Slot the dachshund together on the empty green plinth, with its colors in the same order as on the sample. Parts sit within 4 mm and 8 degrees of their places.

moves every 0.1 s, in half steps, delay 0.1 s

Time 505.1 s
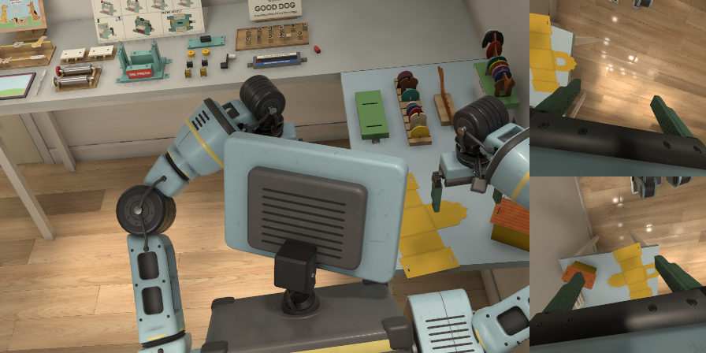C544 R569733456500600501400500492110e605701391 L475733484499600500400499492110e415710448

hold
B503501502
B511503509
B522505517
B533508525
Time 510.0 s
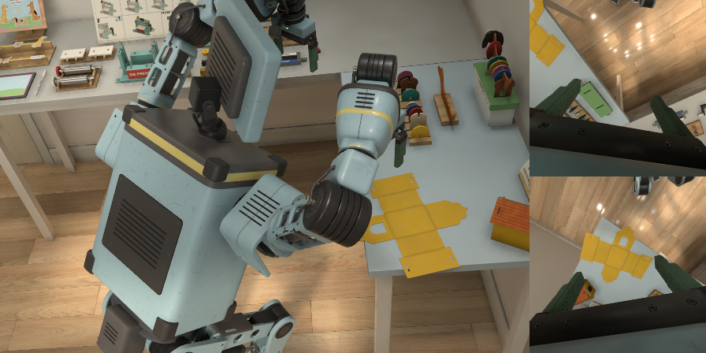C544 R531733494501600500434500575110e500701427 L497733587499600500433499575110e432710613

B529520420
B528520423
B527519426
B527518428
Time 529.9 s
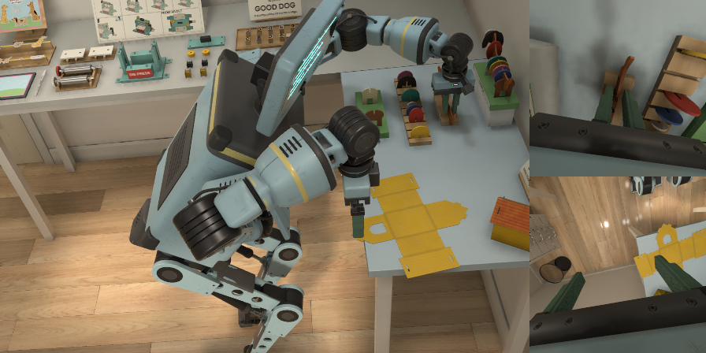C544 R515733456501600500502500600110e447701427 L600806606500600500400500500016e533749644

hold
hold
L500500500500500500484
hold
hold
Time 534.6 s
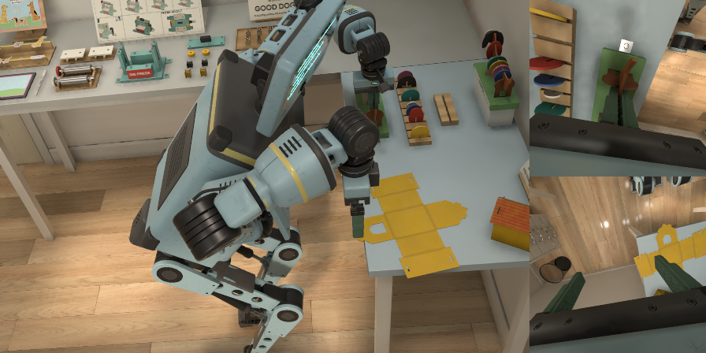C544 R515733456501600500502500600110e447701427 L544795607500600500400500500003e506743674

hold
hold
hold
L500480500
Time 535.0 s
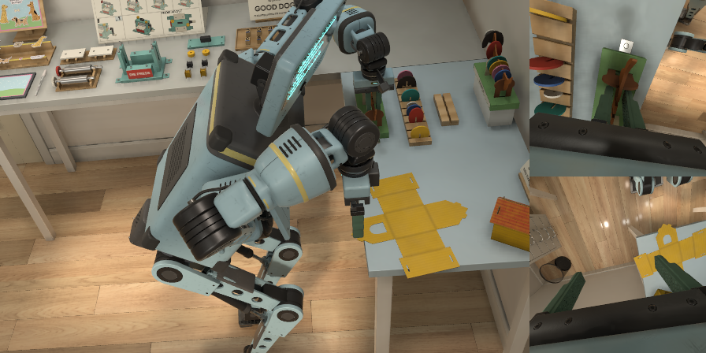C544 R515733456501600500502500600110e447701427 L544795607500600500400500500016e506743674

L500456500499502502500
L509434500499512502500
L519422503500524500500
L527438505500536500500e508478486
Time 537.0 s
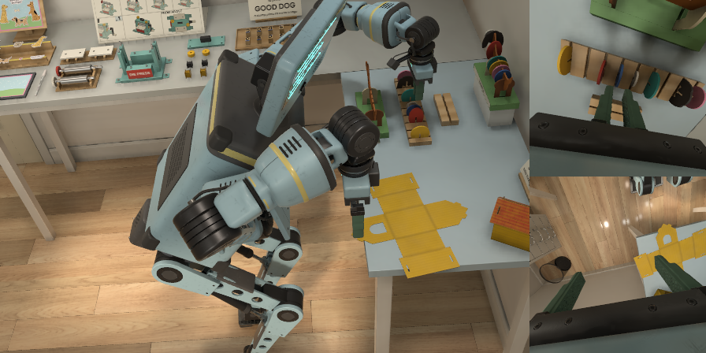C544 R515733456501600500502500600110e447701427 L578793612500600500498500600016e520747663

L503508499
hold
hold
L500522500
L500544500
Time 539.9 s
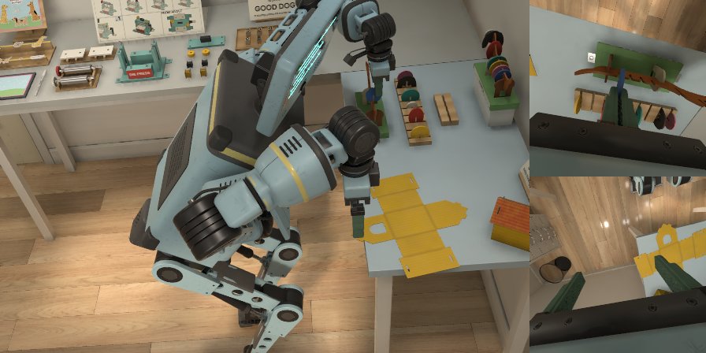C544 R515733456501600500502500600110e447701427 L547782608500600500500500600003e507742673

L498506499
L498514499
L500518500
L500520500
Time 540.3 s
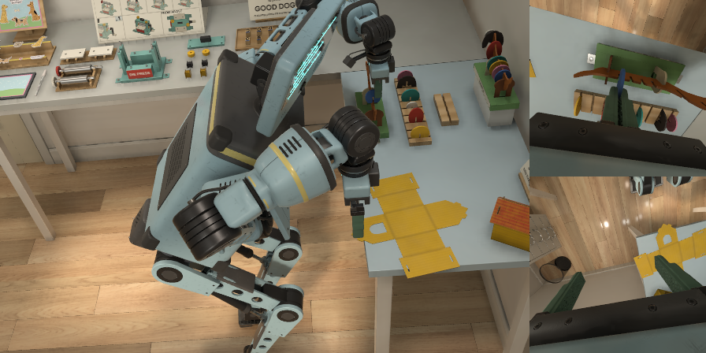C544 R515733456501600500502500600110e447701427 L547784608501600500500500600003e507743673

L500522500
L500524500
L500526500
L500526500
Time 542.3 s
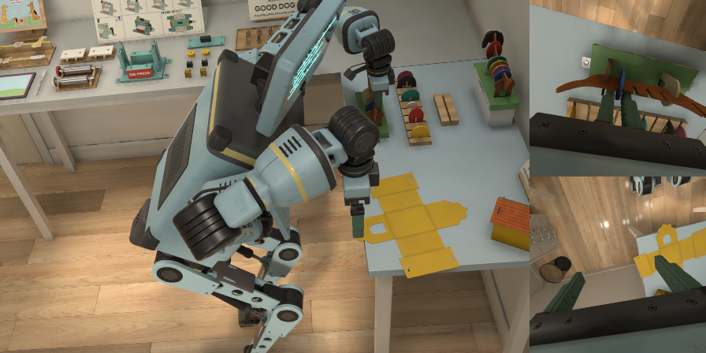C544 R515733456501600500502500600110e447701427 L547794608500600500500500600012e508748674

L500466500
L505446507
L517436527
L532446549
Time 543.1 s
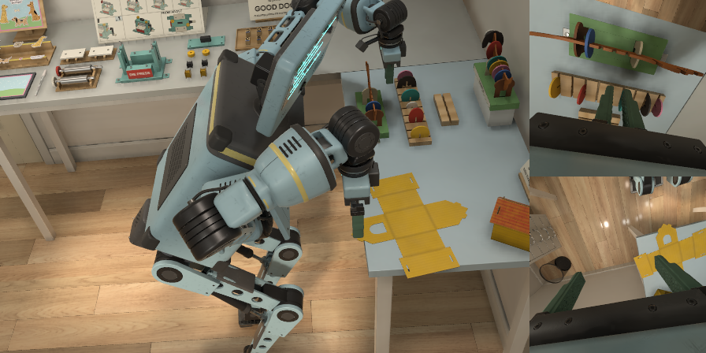C544 R515733456501600500502500600110e447701427 L560783627500600499500501600015e503747677

L559524589
L559524589
L559526589
L551528578
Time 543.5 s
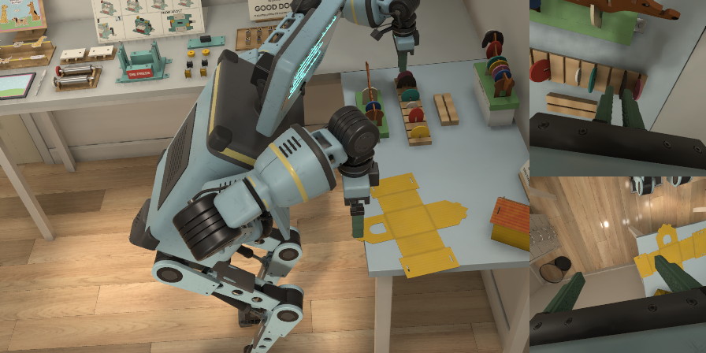C544 R515733456501600500502500600110e447701427 L573789647500600499500501600015e504750678

L536532551
L520528527
L509516509
L504504502
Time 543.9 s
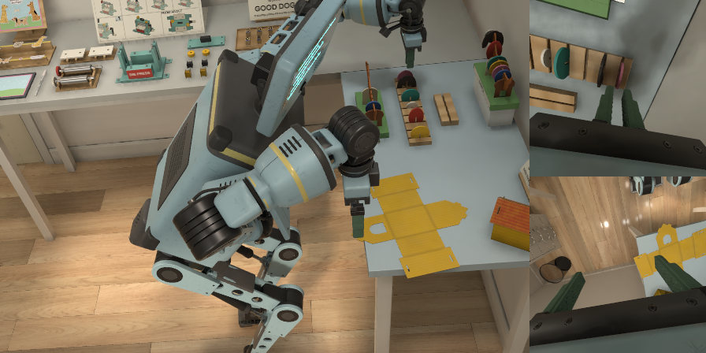C544 R515733456501600500502500600110e447701427 L579794654500600500500500600015e505752677

L500500500502500501500
hold
hold
L501522498
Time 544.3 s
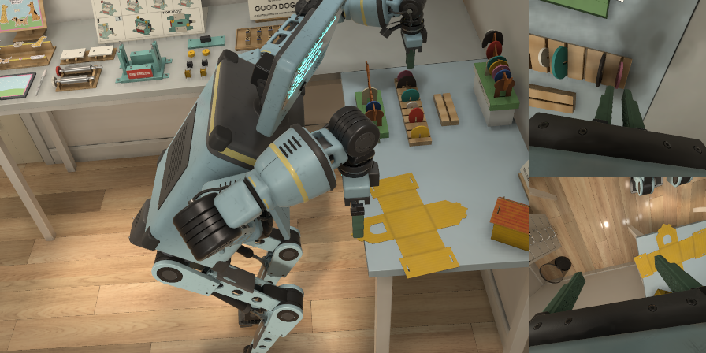C544 R515733456501600500502500600110e447701427 L579794655500600500500500600015e505752677

L503542499
L502548501e497510505
L502540501
L501524498
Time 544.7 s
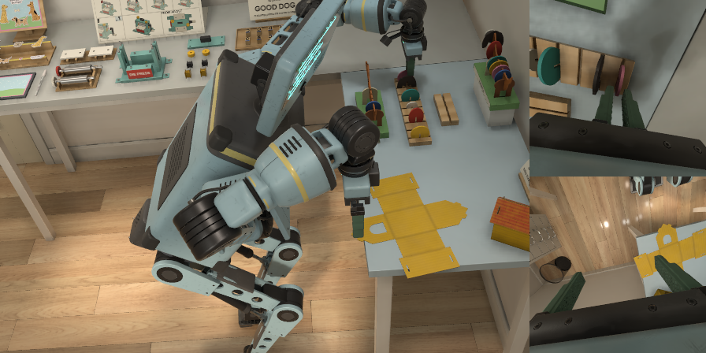C544 R515733456501600500502500600110e447701427 L579803654500600500500500600015e505755677

hold
L500500500
L500498500498500499485
hold
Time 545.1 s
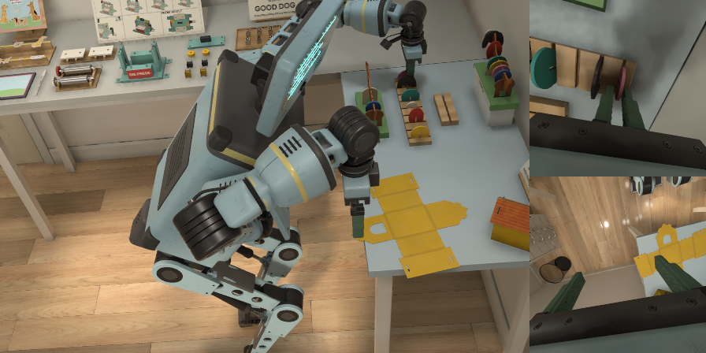C544 R515733456501600500502500600110e447701427 L579804654500600500500500600014e505755678

L500500500500500500500
hold
L500496500
L500476500
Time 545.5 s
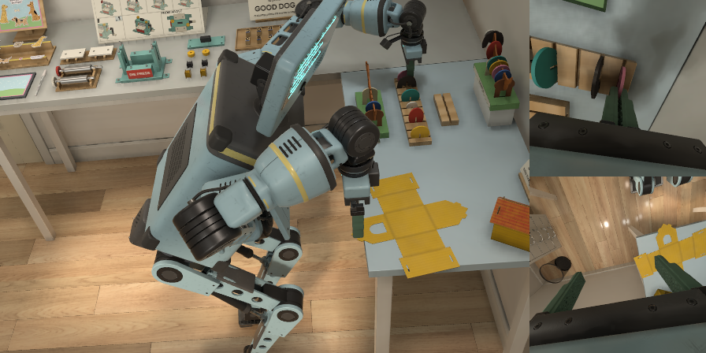C544 R515733456501600500502500600110e447701427 L579804654500600500500500600003e505755677

L497450496
L488430484
L475424466
L459442446
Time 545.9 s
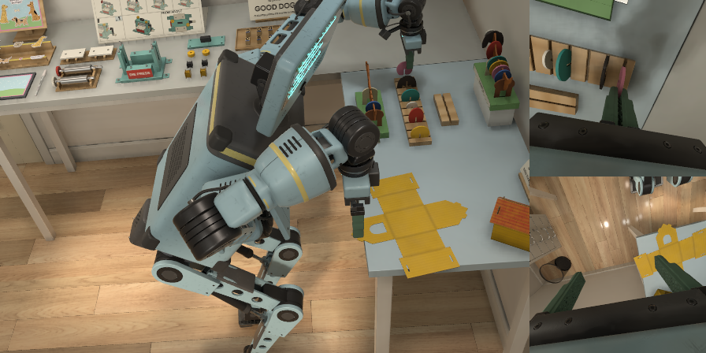C544 R515733456501600500502500600110e447701427 L576790651501600500500500600003e505751677

L445464429e488484505
L440478422e488486505
L439480419e492486502
L439480419
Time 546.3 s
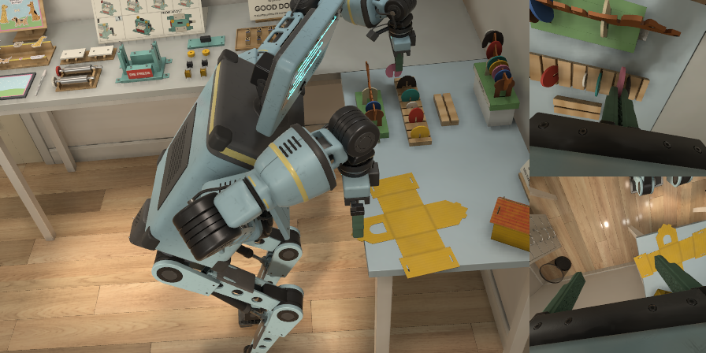C544 R515733456501600500502500600110e447701427 L564784634501600501500499600003e502748678

L441480420
L441482420
L444484424
L460498444
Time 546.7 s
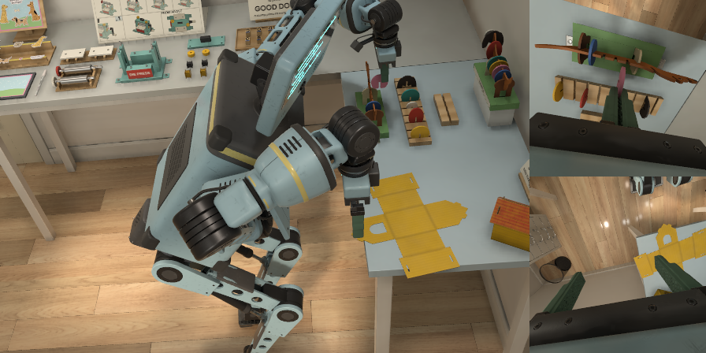C544 R515733456501600500502500600110e447701427 L550779617500600501500499600003e504745676

L477512467
L490514485
hold
hold
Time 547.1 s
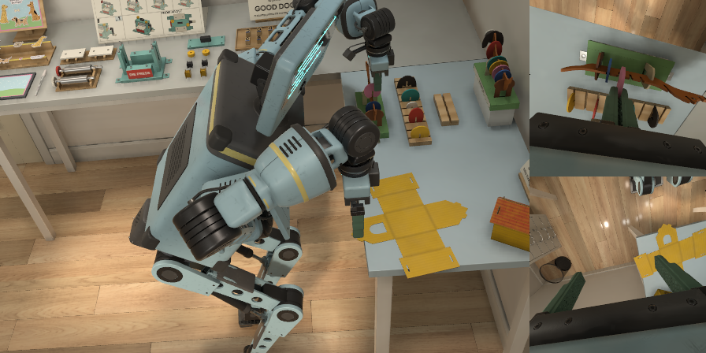C544 R515733456501600500502500600110e447701427 L547781613500600500500500600003e505745675

L500500500
hold
L500506500
L500512500
L500518500e495502504
L500522500e496502503
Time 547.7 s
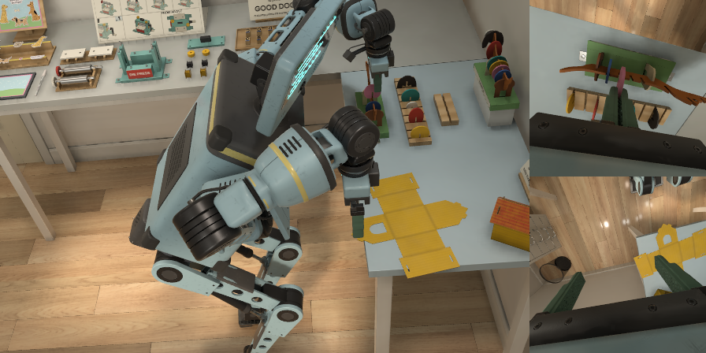C544 R515733456501600500502500600110e447701427 L547783613500600500500500600003e505746676

L500522500
L500524500
L500526500
L500528500
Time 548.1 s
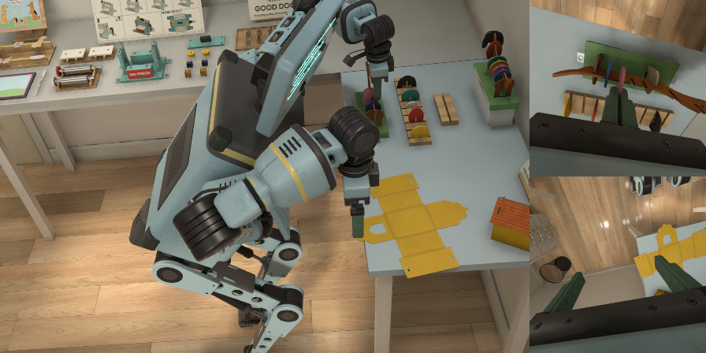C544 R515733456501600500502500600110e447701427 L547788613500600500500500600003e505747676

L500528500
L500526500
L500522500
L500518500
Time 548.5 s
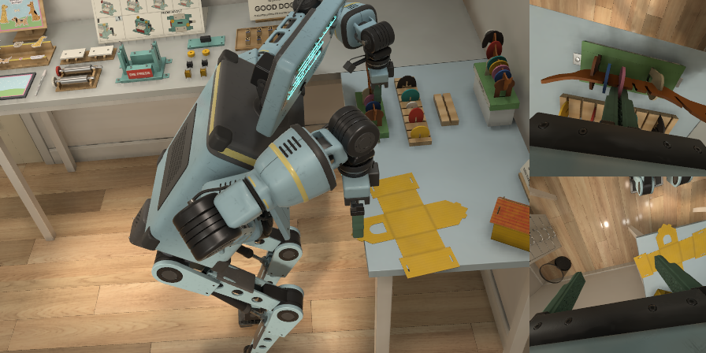C544 R515733456501600500502500600110e447701427 L547793613500600500500500600003e504749677

L500512500
hold
hold
L500500500
hold
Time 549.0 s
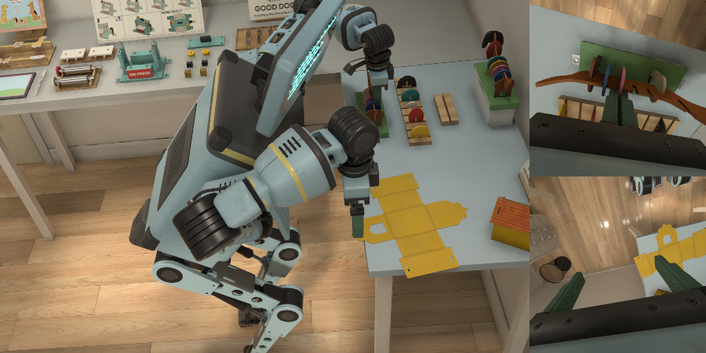C544 R515733456501600500502500600110e447701427 L547794613500600500500500600003e504749677

hold
hold
L500500500500500500510
L500500500500500500509
hold
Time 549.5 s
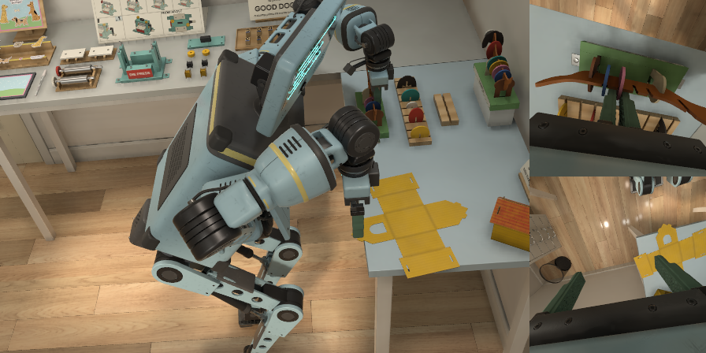C544 R515733456501600500502500600110e447701427 L547794613500600500500500600012e504749677

hold
L500492500
L500470500
L507450495
L521436482
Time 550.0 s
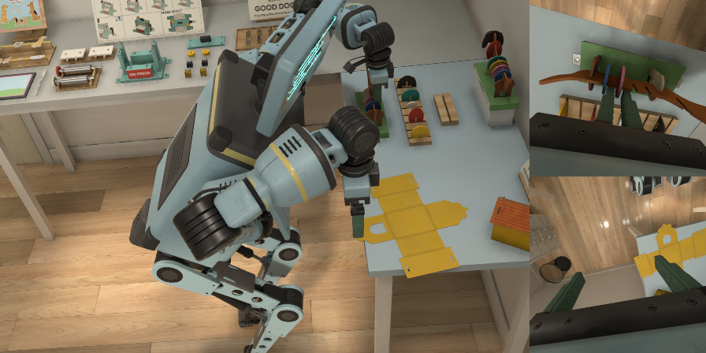C544 R515733456501600500502500600110e447701427 L547789613500600500500500600012e505747676

L540446465500500500503
L560484448e554474447
L574518440
L577530437
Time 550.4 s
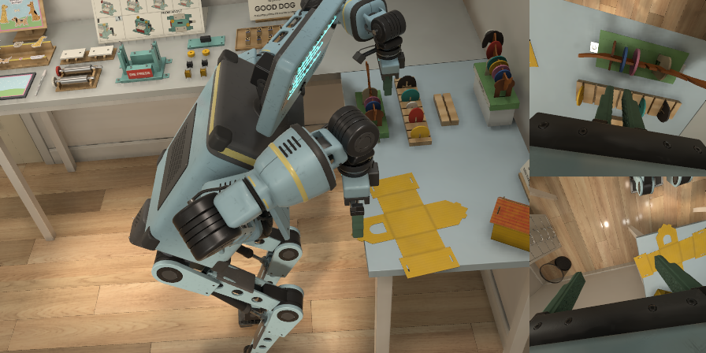C544 R515733456501600500502500600110e447701427 L558782604500600500500500600015e516742665

L576534436
L576532436
L566532445
L545534463
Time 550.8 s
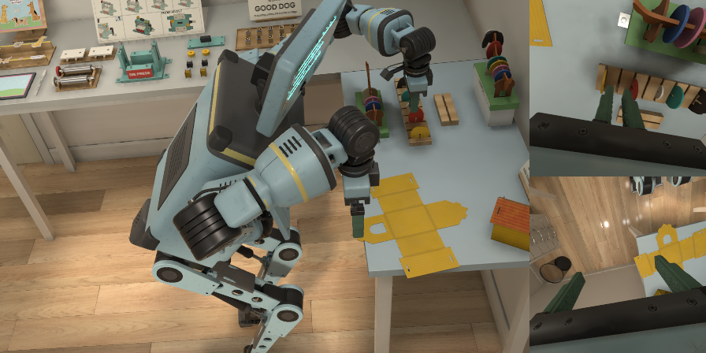C544 R515733456501600500502500600110e447701427 L574789590500600500500500600015e529745650

L523530483
L510518494
hold
hold
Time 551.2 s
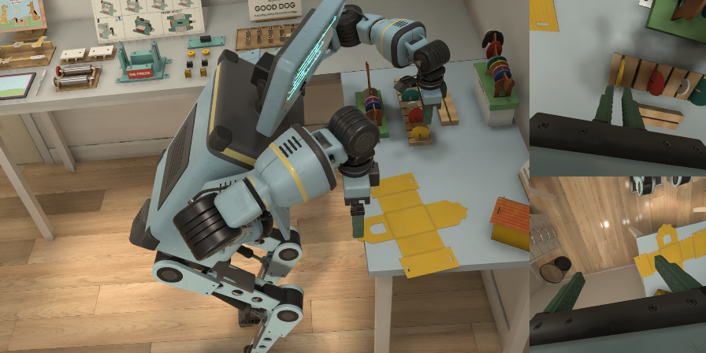C544 R515733456501600500502500600110e447701427 L579794586500600500500500600015e531747647

L497522501
L496542503
L499548502e501514507
L500540500
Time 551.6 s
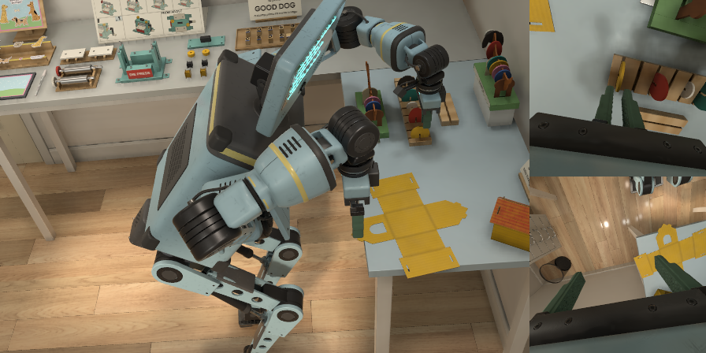C544 R515733456501600500502500600110e447702427 L578799587500600500500500600015e531749648

L498522499
L500506500
hold
L500500500500500500485
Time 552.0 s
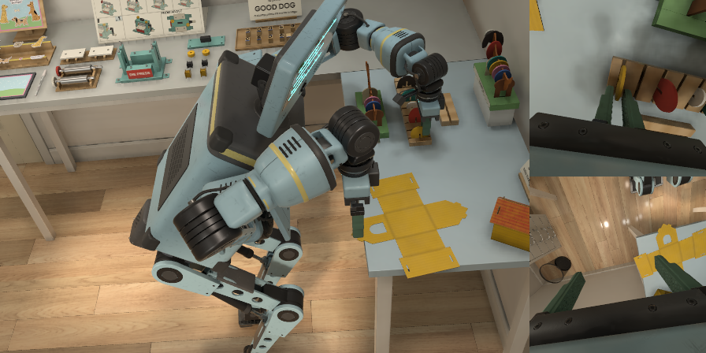C544 R515733456501600500502500600110e447702428 L578804586500600500500500600015e531750648

L500500500
hold
hold
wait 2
L500496500
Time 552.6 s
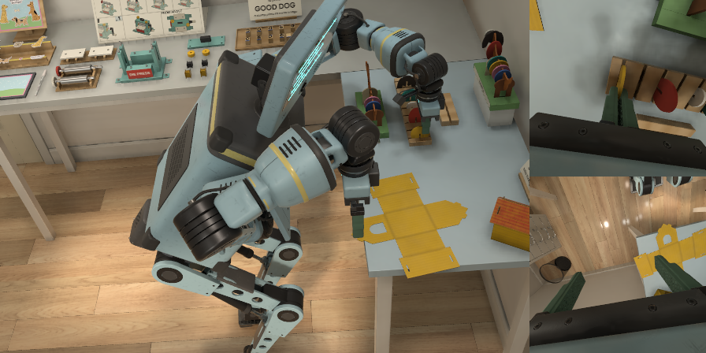C544 R515733456501600500502500600110e447702428 L578804586500600500500500600003e531750648

L496472503
L492446507
L478426524
L460422540
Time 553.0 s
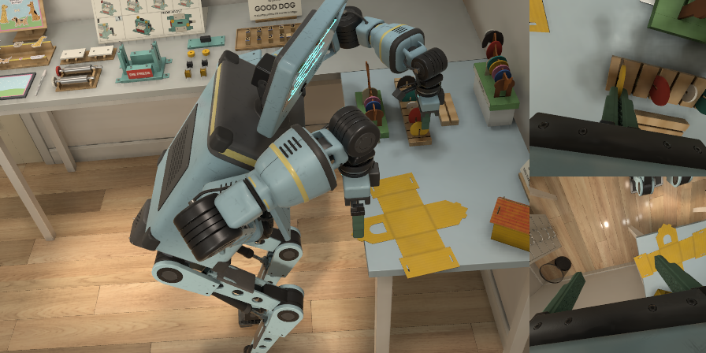C544 R515733456501600500502500600110e447702428 L577796588501600500500500600003e528746650

L444434556
L434452567e446484566
L430464571e437488570
L426470574
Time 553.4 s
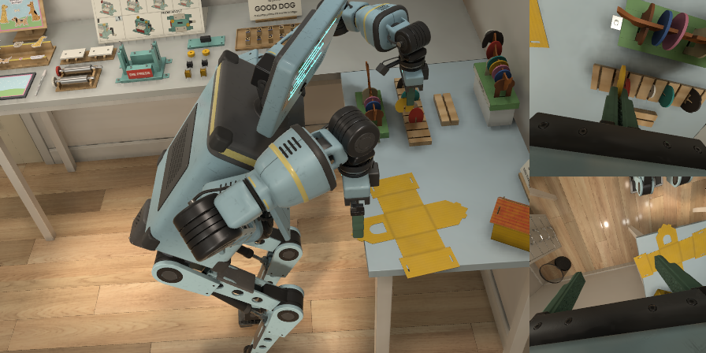C544 R515733456501600500502500600110e447701427 L564782601501600500500500600003e517742664

L426474574
L431480569
L451502548
L475524525
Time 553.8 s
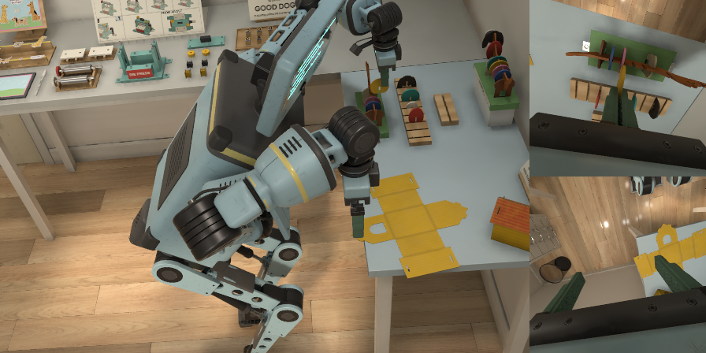C544 R515733456501600500502500600110e447701427 L549777616501600500500500600003e503745677

L493522510
L498510504
hold
hold
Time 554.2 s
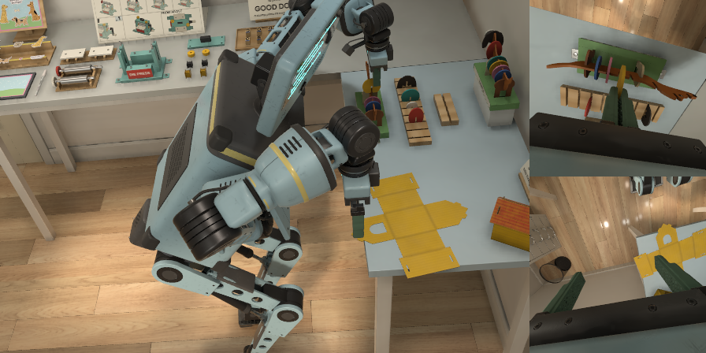C544 R515733456501600500502500600110e447701427 L547781618500600500500500600003e502746678

L500506500
L500512500
L500518500
L500522500
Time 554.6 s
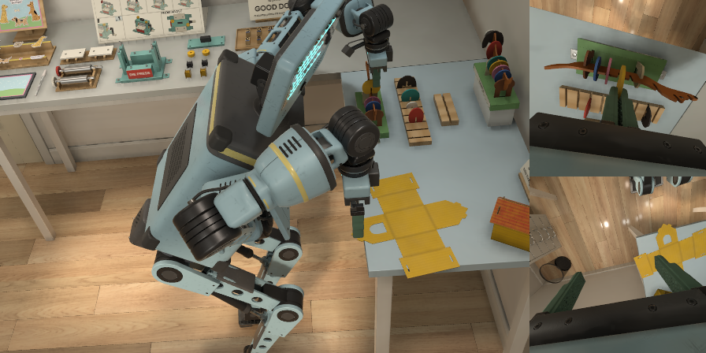C544 R515733456501600500502500600110e447701427 L547783618500600500500500600003e501747678

L500524500
L500526500
L500526500
L500528500e495506504
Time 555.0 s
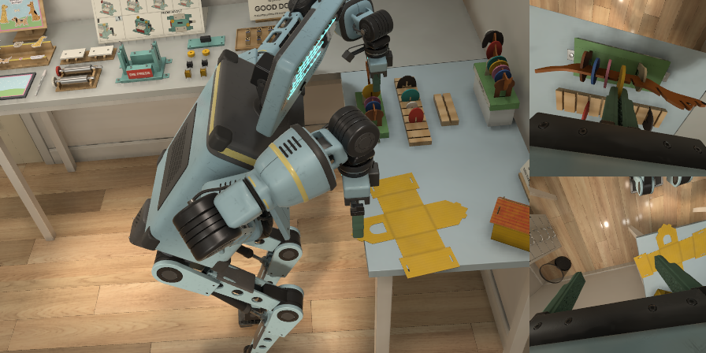C544 R515733456501600500502500600110e447701427 L547787618500600500500500600003e501749679

L500528500e496502503
L500526500
L500522500
L500518500
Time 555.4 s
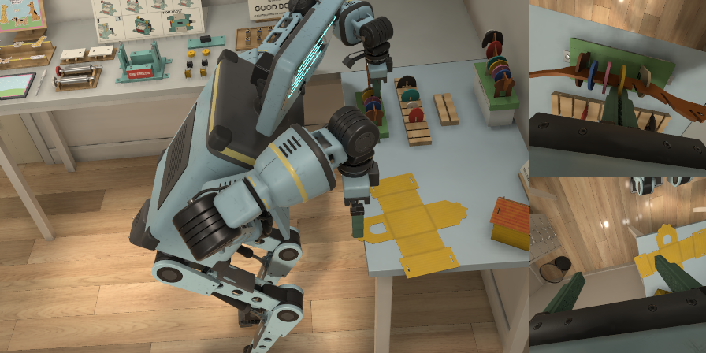C544 R515733456501600500502500600110e447701427 L547792618500600500500500600003e501750679

hold
hold
L500500500
hold
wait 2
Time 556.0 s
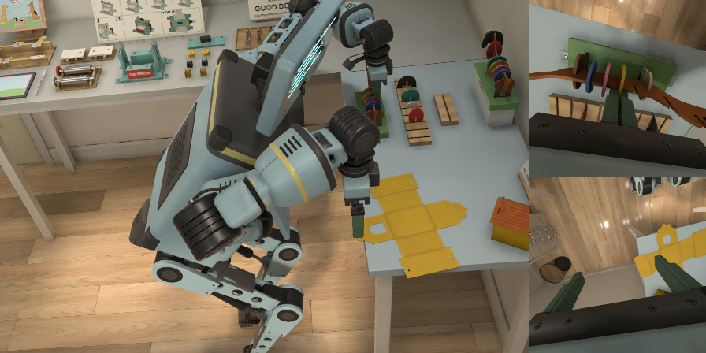C544 R515733456501600500502500600110e447701427 L547793618500600500500500600003e501750680

L500500500500500500510
L500500500500500500509
hold
hold
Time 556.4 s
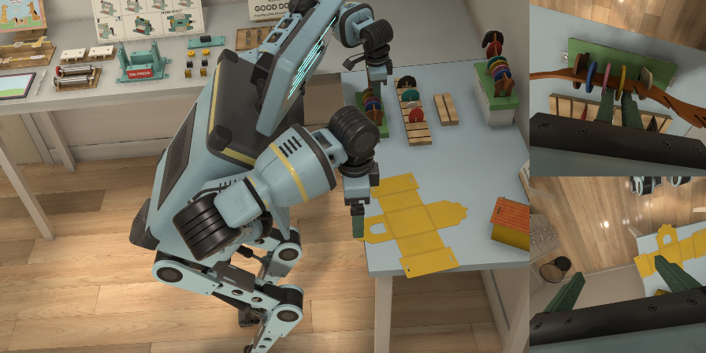C544 R515733456501600500502500600110e447701427 L547793618500600500500500600012e501750680

L500490500
L500468500
L510452503
L534452514
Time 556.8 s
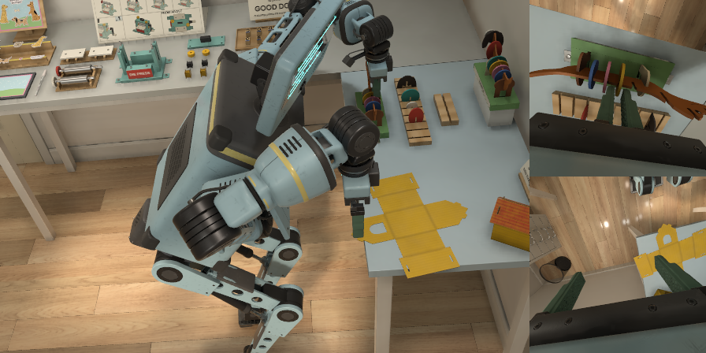C544 R515733456501600500502500600110e447701427 L548787618500600500500500600012e501749679

L559470521500500500503
L582500529
L594522533e533502477
L597530535e539500471
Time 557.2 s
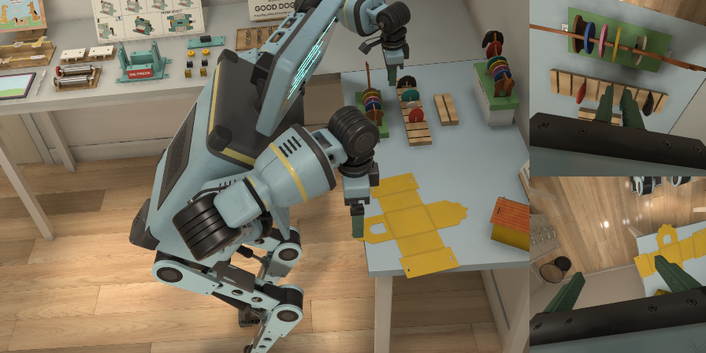C544 R515733456501600500502500600110e447701427 L565786624500600500500500600015e508748674

L586530531
L557534522
L532530513
L513516505
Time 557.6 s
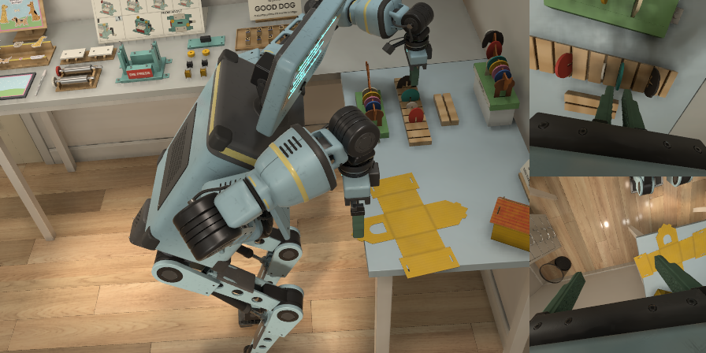C544 R515733456501600500502500600110e447701427 L578792629500600500500500600015e513750670

hold
hold
hold
L500522500
L501544498
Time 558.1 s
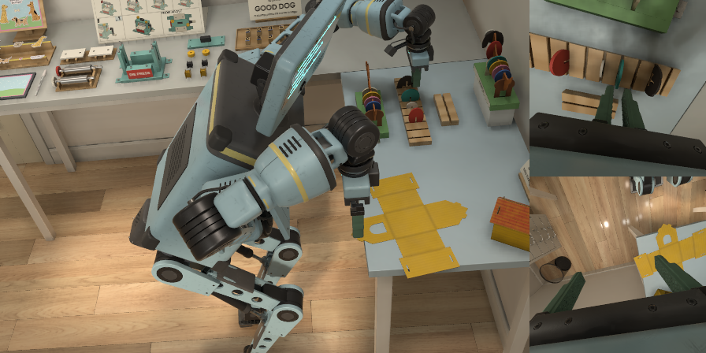C544 R515733456501600500502500600110e447701427 L579793629501600500500500600015e513751670

L501550498
L500540500
L500524500
hold
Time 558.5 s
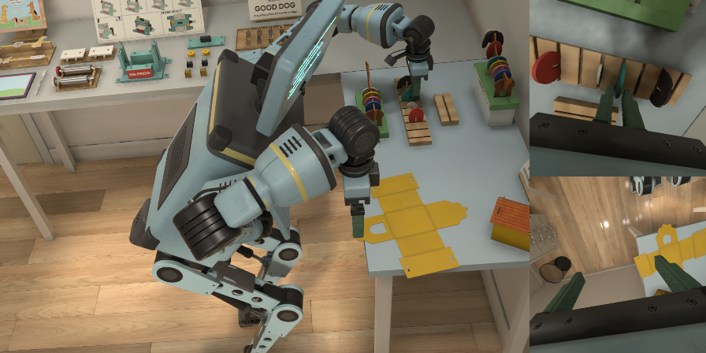C544 R515733456501600500502500600110e447701427 L579803629500600500500500600015e513754671

hold
L500500500502500501485
hold
hold
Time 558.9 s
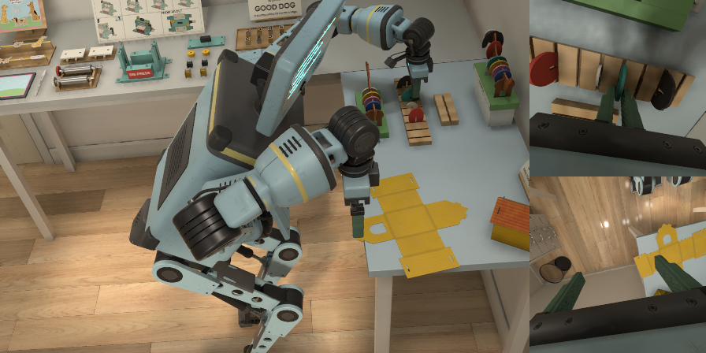C544 R515733456501600500502500600110e447701427 L579803629500600500500500600003e513754671

hold
L499496502
L494474499
L486448497
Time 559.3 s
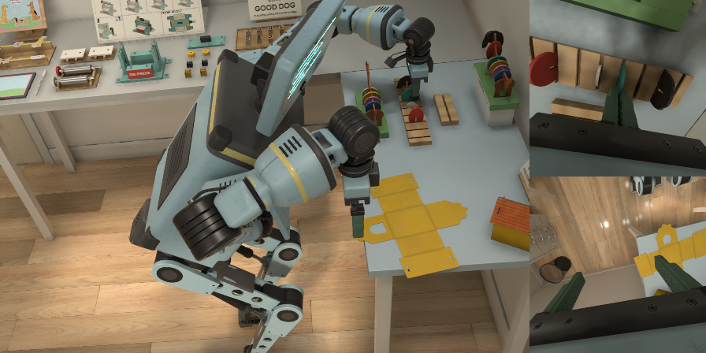C544 R515733456501600500502500600110e447701427 L578799629500600501500499600003e513753671

L463432493e481470510
L438430489
L421434487
L413442485499500502500
